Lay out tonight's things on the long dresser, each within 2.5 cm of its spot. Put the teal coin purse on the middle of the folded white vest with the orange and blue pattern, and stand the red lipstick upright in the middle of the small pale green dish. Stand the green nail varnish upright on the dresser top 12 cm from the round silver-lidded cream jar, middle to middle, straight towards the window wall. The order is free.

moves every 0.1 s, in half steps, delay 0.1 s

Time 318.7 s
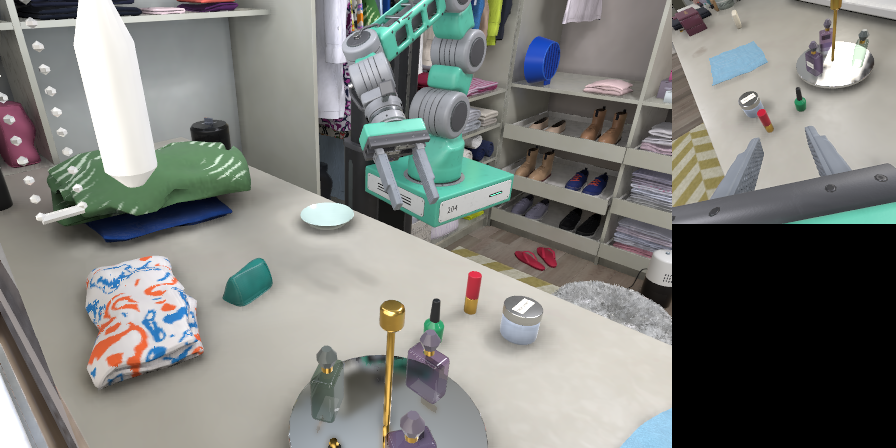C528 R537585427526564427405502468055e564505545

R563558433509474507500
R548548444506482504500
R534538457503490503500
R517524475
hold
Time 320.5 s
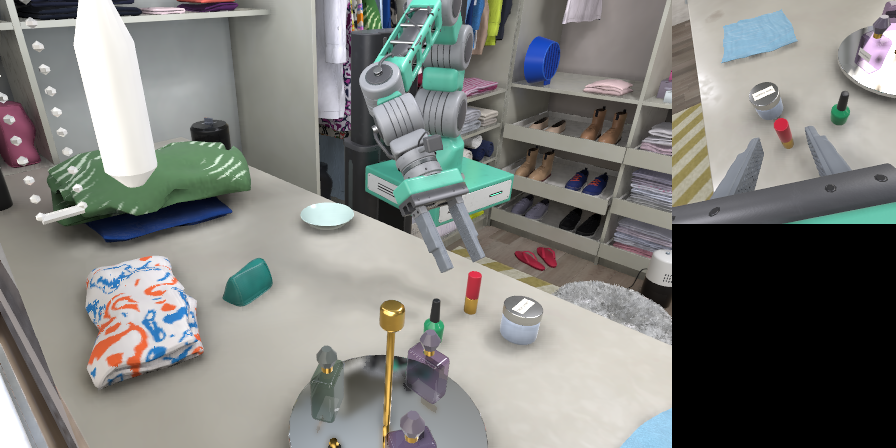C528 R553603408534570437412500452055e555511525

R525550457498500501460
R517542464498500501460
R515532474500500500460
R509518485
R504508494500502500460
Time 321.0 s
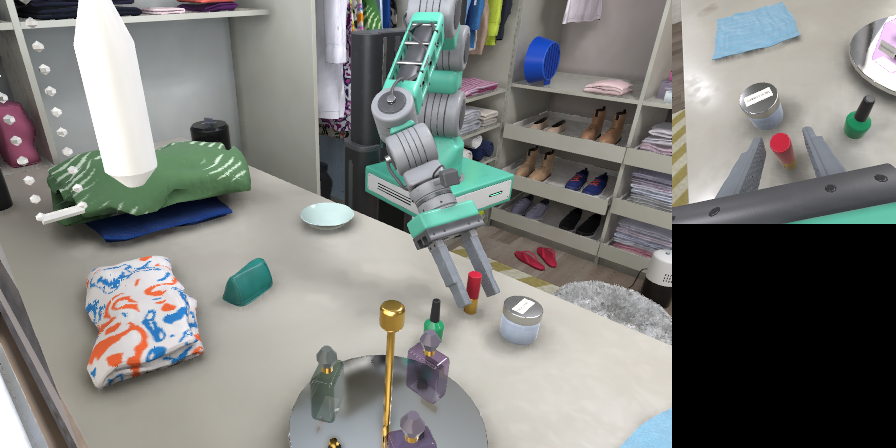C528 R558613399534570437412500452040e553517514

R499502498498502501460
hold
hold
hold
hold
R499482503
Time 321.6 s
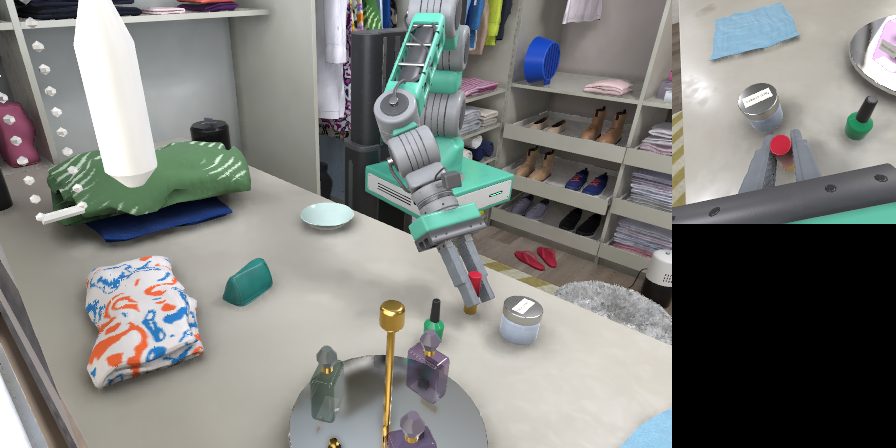C528 R558613398533569436412499453020e553516514

R492460508500502500500
R476438521503506501500
R458434540505512502500
R436446558508518503500
R421466574511524504500
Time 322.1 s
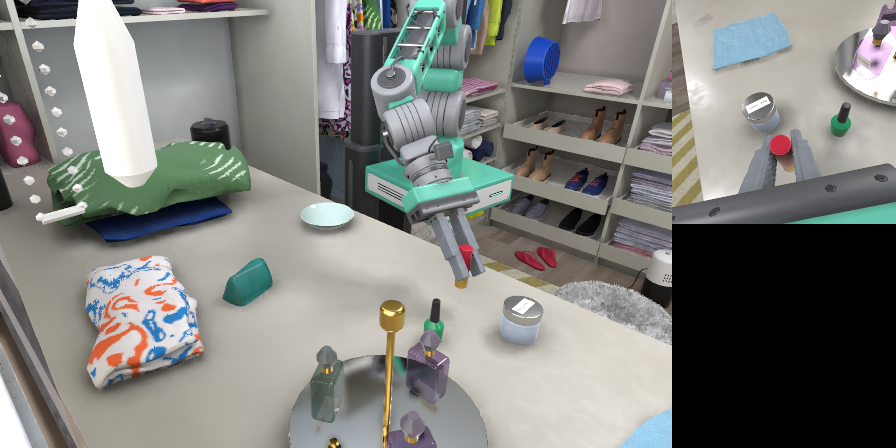C528 R552601403529571436409499458020e555512521

R411488582512528503500
R407498586510530502500
R407504591509532500500
R409504592507534501500
R413504595505538502500
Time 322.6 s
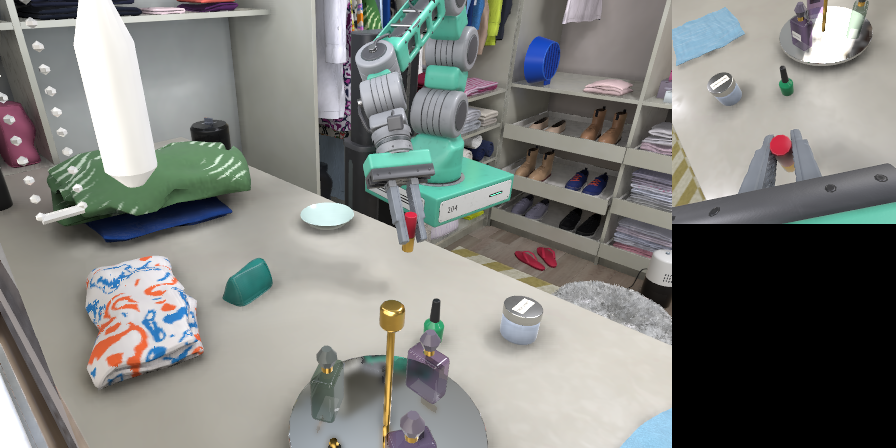C528 R531598424513575436402500480020e560507537

R418504597503540501500
R419504601500542500500
R423504599498542501500
R429504598498542501500
R435502596496544502500
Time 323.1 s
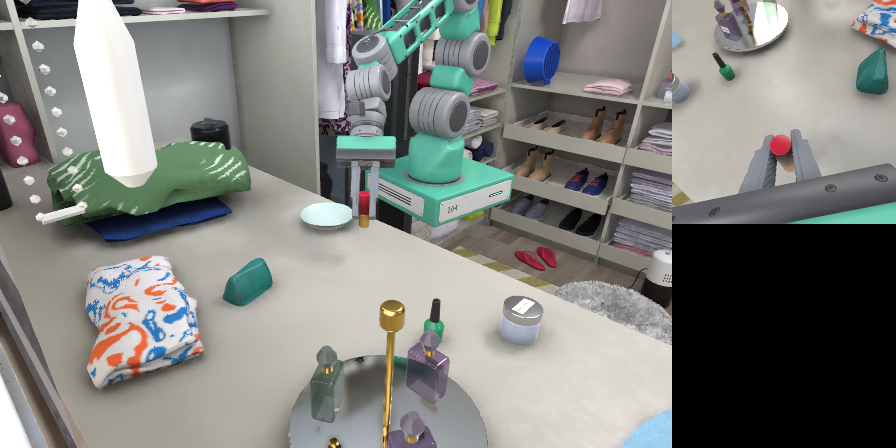C528 R511598449490575435401500516020e573506553

R437502595496544502500
R440504594496544502500
R446506591494542502500e567520530
R453512588494542502500e565524524
R459524581495540504500
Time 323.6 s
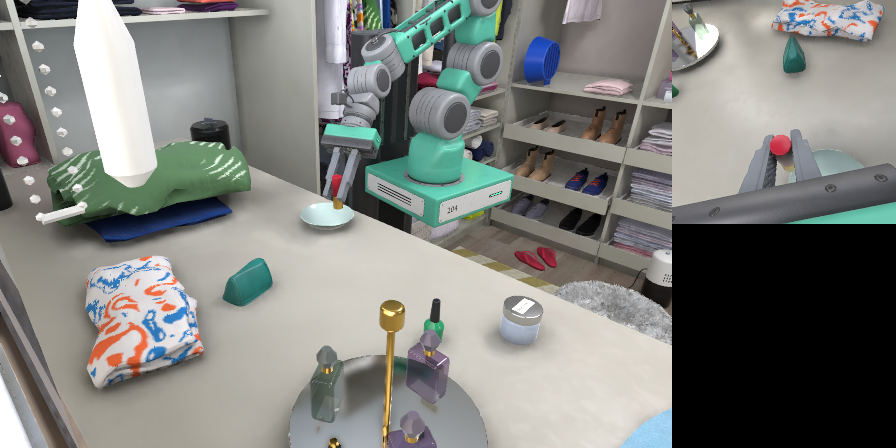C528 R499598469469572438411501546020e585508559

R465534570495536504500
R473542549497524503500
R486542528499514503500
R494530511
hold
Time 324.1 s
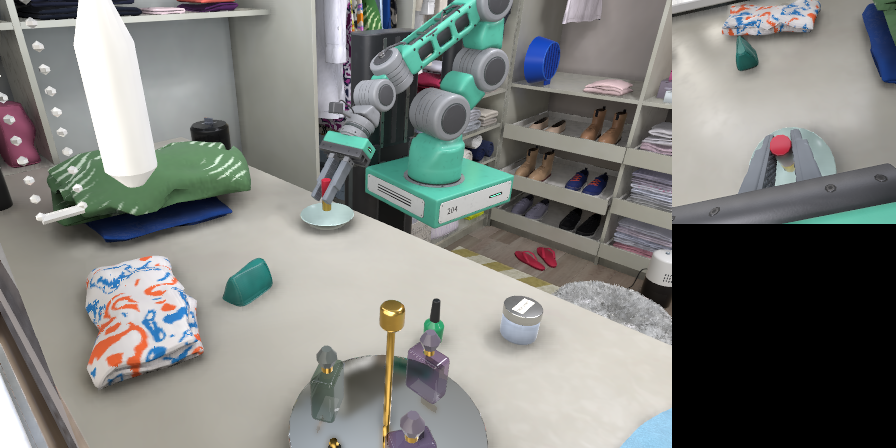C528 R493606482454569444423500564020e591511560

hold
hold
R497516499
R497528499
R497530499
R500522500500502500535
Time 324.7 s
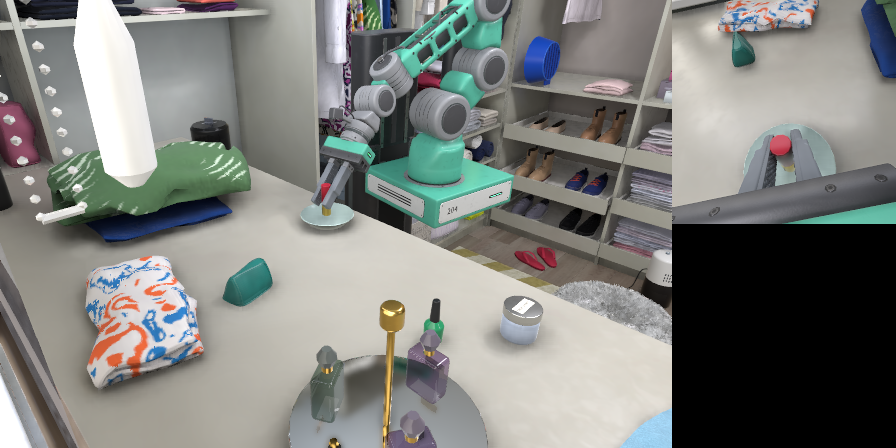C528 R492610482454569445423500564020e588511559

R500514500
hold
hold
hold
hold
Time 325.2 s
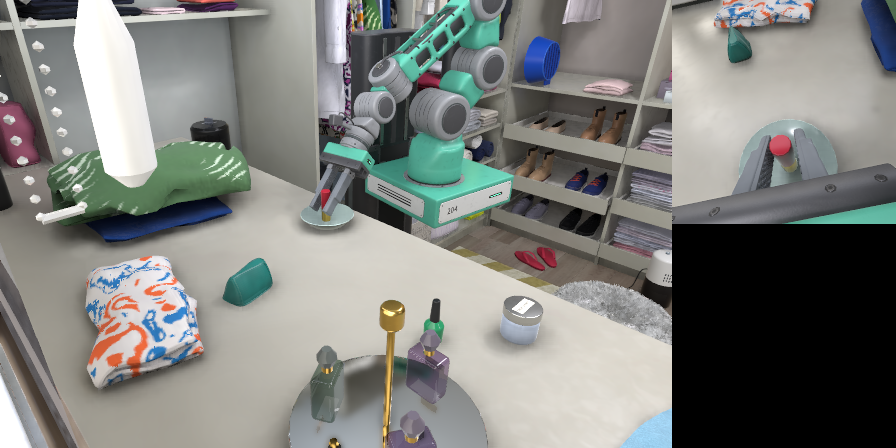C528 R492612482454570445424500564036e587511558

hold
hold
hold
hold
R505486507
R509466511
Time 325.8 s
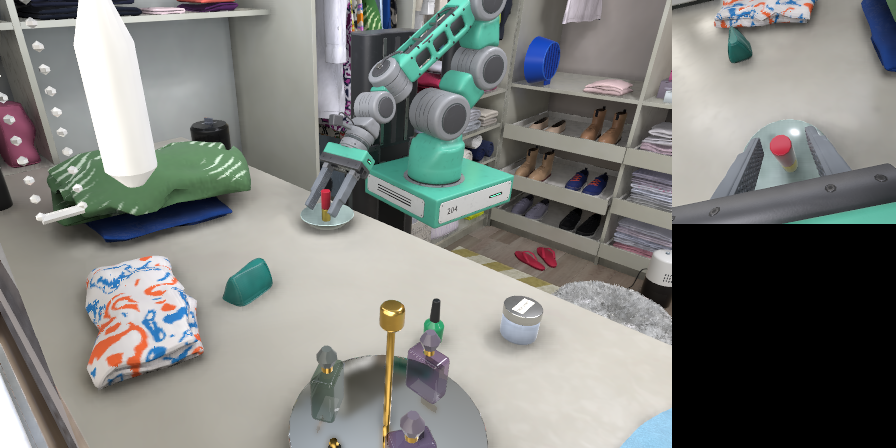C528 R492612482454570445423500564055e587511558

R516440517
R516426517500498500524
R508420494498496501500
R495426467496496502500
R475456432496494502500
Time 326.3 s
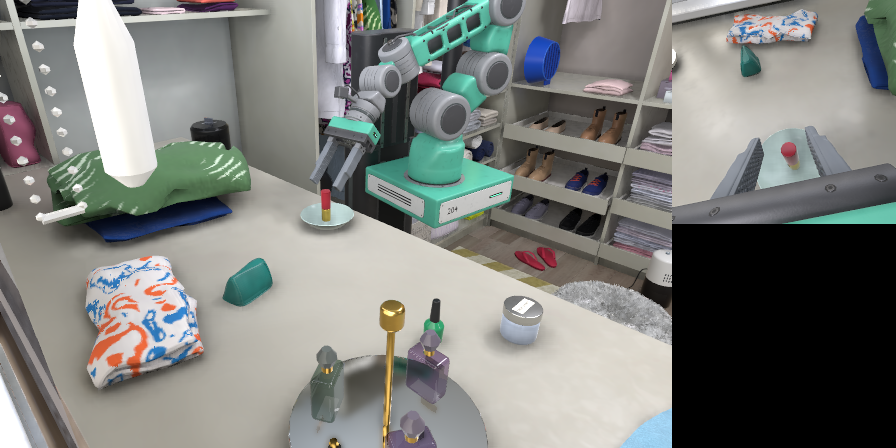C528 R495594482454568443422500563062e599514564

R459488411496494502500
R452512394495492504500
R449520393493494505500
R451524397493494505500
R450524395493494505500
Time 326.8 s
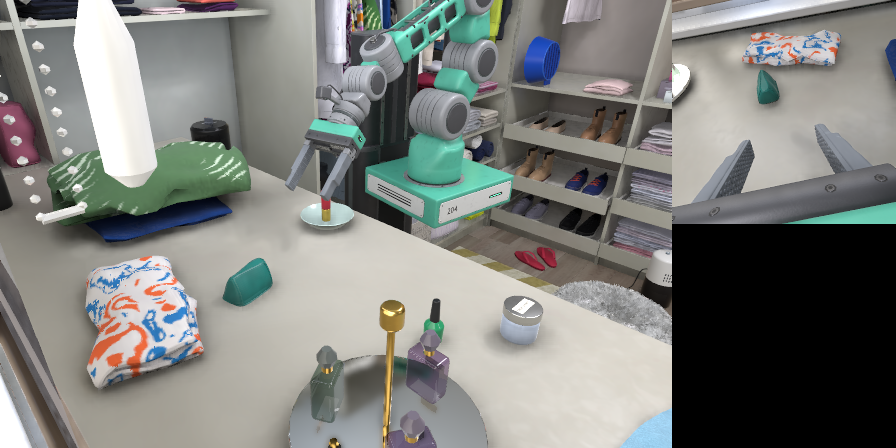C528 R485594461455566439420500559079e580507558

R450526395493494505500
R451526397493494505500
R453528407495494504500
R457528416494496502500
R466526436496496502500
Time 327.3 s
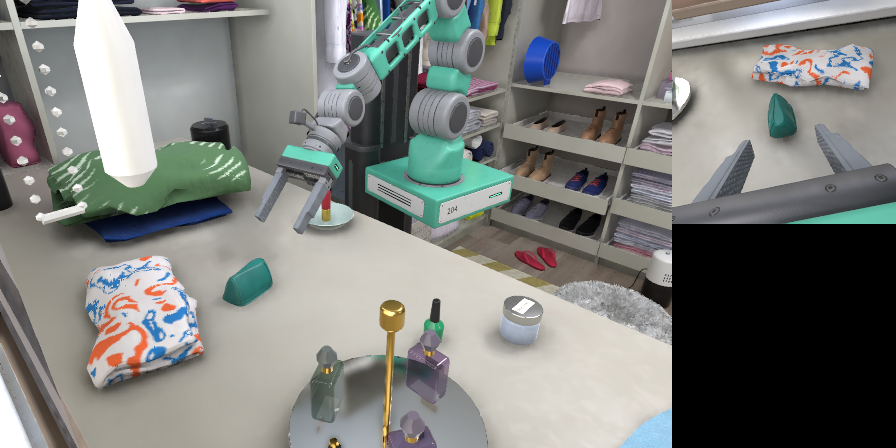C528 R474599438457562435417500555079e559508540

R476520456496498502500
R489512479
hold
hold
hold
R492514486
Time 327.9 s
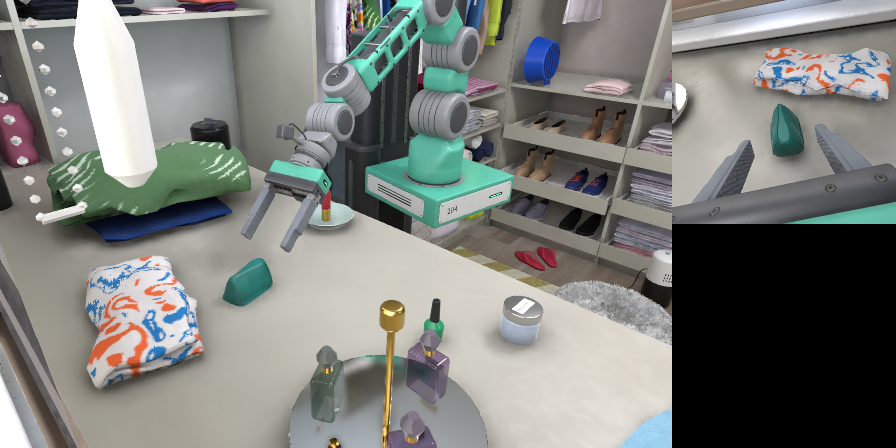C528 R470602430457561433416500554079e551511532

R484526472
R475540457
R468544451
R468544451499500503500
R471542454499500503460
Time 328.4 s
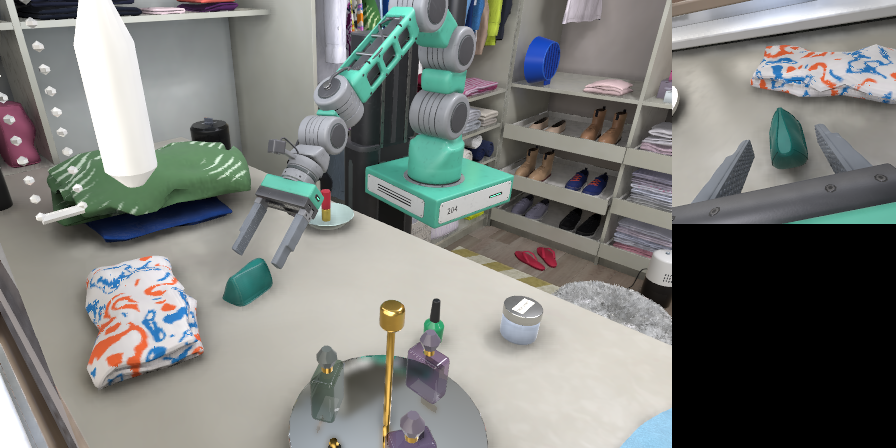C528 R465608423457561433416501554079e545515525

R477536462499500503460
R483528470500500500460
R488518483
R495508493500500500460
R500502500
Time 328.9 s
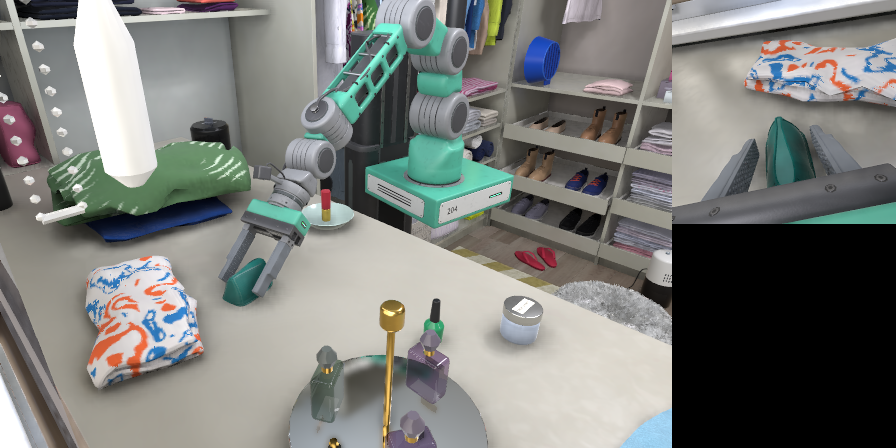C528 R460616414457561433416500554057e538521517

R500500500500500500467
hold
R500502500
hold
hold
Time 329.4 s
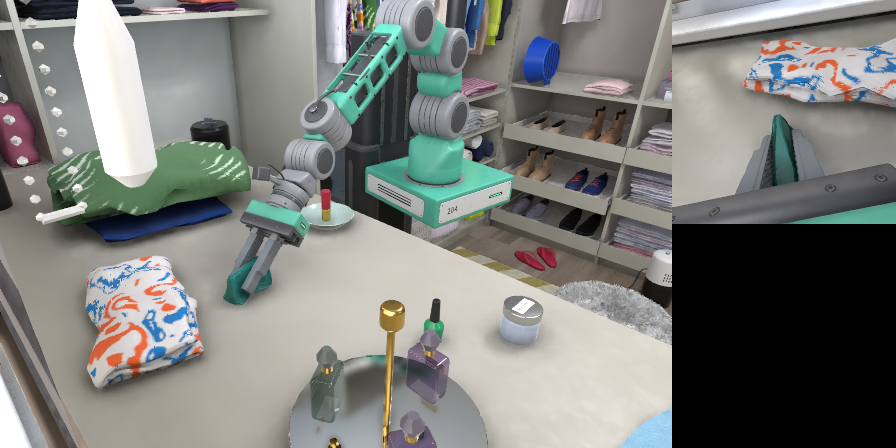C528 R460616414457561433416500554022e538521517

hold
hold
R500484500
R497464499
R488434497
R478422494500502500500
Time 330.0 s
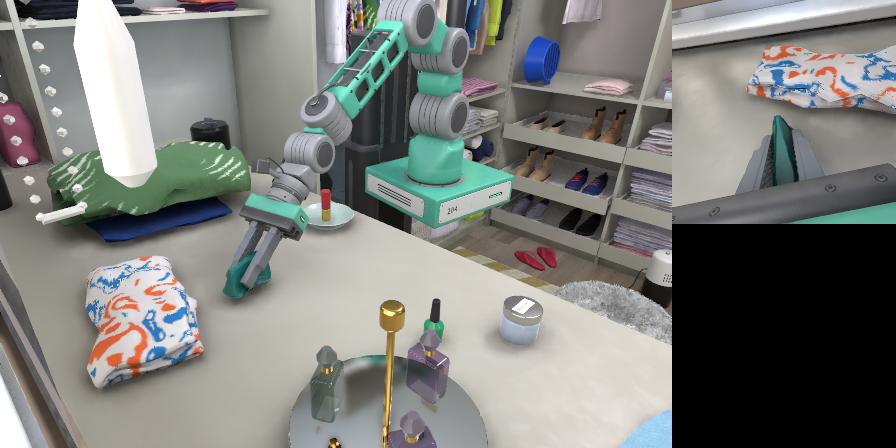C528 R460611414457561433416500554025e539520518

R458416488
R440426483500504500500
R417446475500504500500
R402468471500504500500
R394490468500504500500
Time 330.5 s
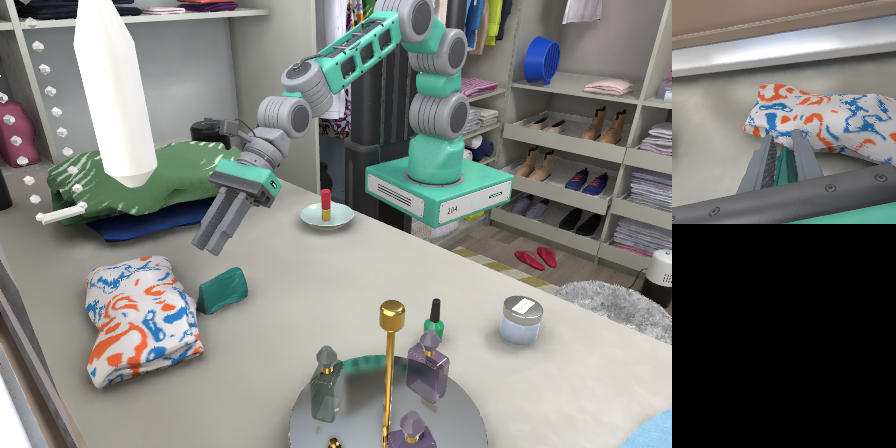C528 R446594411455561434417500556020e537518518

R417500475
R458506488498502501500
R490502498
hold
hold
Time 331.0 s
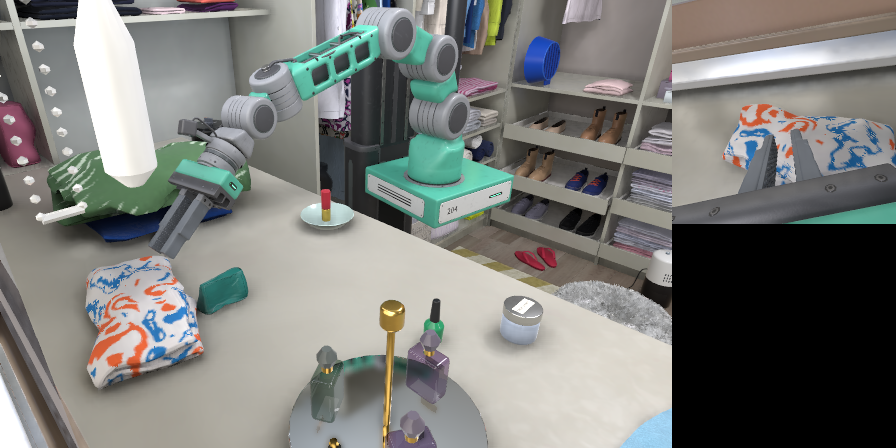C528 R433593407454560435418500558020e528526513

R516504511500502500540
R536504522500502500540
R561506535500504500540
R575510542500506500540
R586512548500508500540
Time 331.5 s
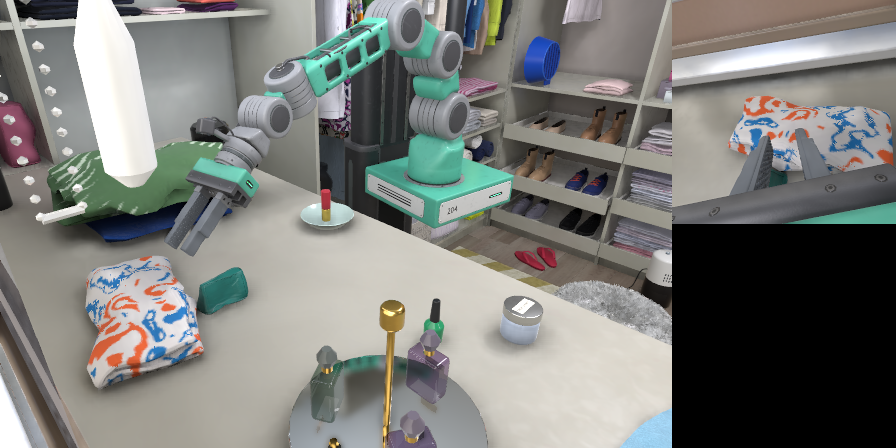C528 R441594411453560435419500559035e532522516

R588512551500508500540
R584522548500508500500
R574530544
R550538530502504499500
R527536517
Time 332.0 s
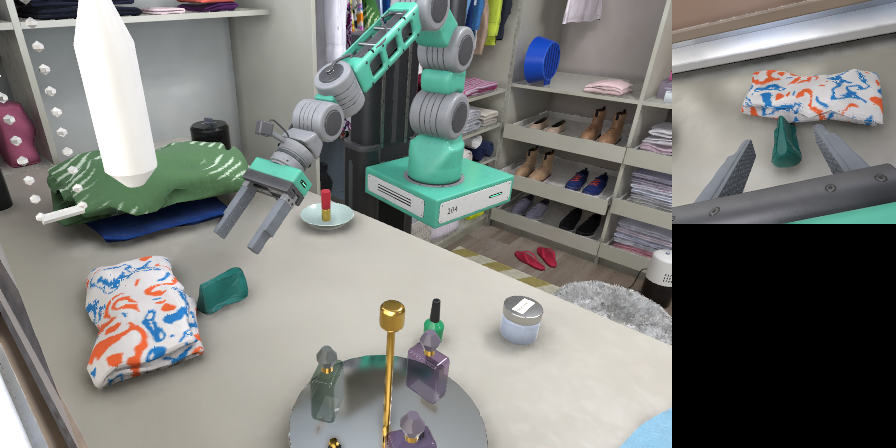C528 R460598422449559438423500564079e547513525

R511528506
hold
hold
hold
hold
R493510488500506500500
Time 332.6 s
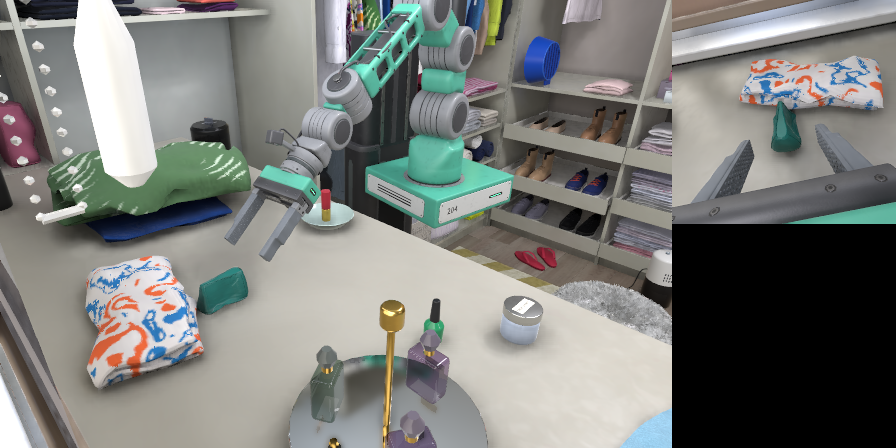C528 R462602424449560439423500564079e548513526

R485518476500510500500
R474532461500514500500
R468536457499514503500
R466540458499512503500
R468538462
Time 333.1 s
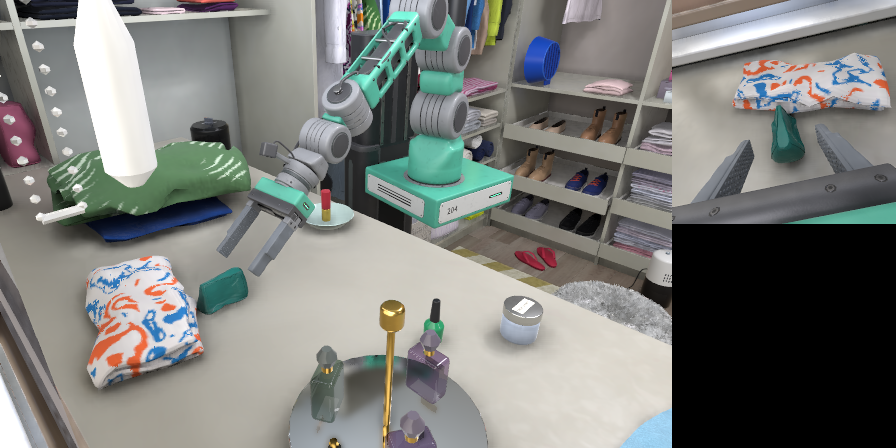C528 R457608417443560443429500571079e544519516

R468534466500504500500
R469532470500502500460
R474528474500500500460
R479524481500500500460
hold
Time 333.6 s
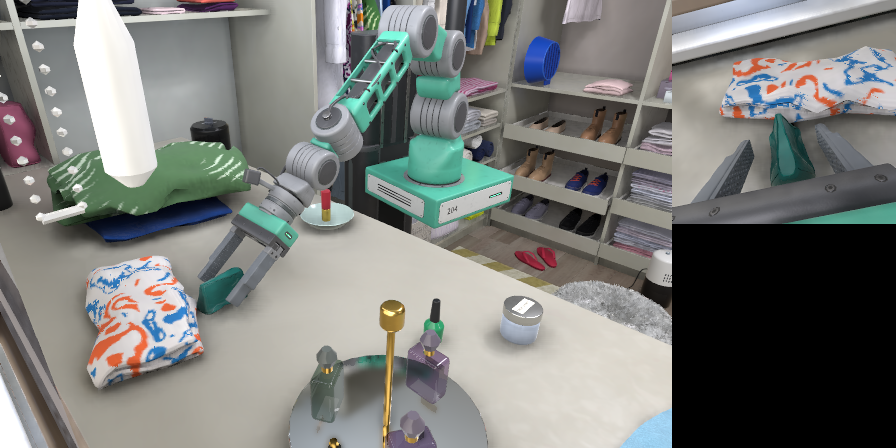C528 R451615410442560445431500572079e539525509

R496506495498500501460
R500502500498500501462
R500504500500500500460
R500502500500500500462
hold
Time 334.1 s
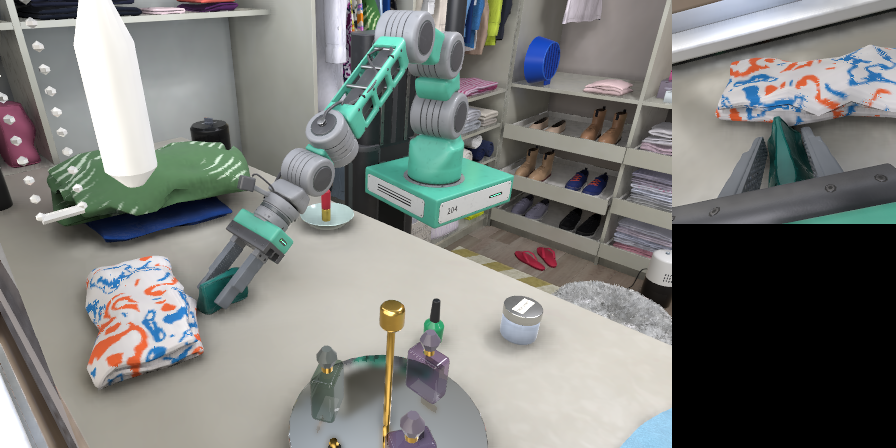C528 R449616408442560445431500573037e537527507

hold
R500506500
hold
hold
hold
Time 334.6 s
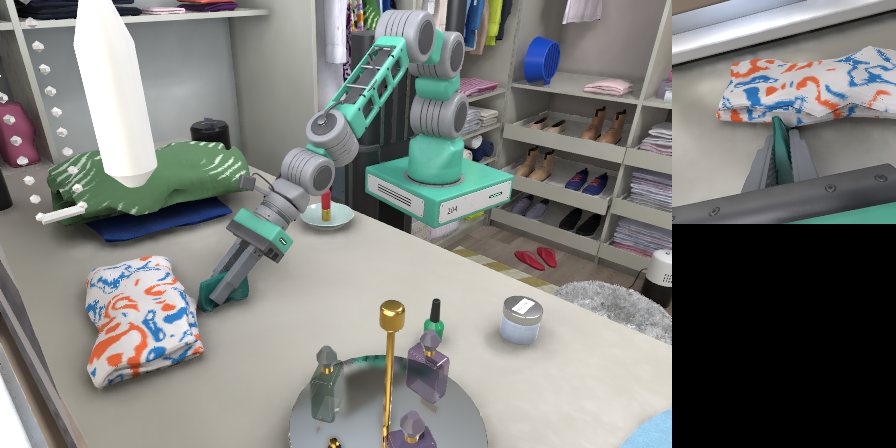C528 R449616408442559444431500573016e538527507

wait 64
R500486500
R500464500
R497438499
R490426498
R466428493
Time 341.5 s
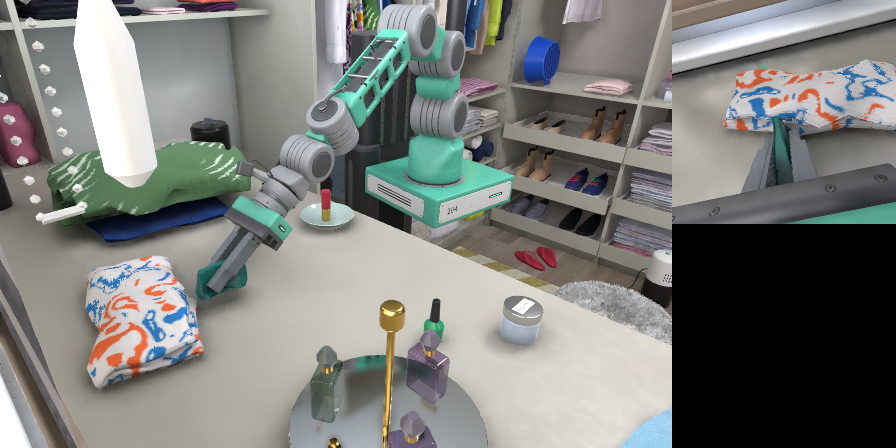C528 R449608408442559445431500572016e539524509

R441438489500502500500
R417464484
R402484481500504500500
R402504480
R408514479
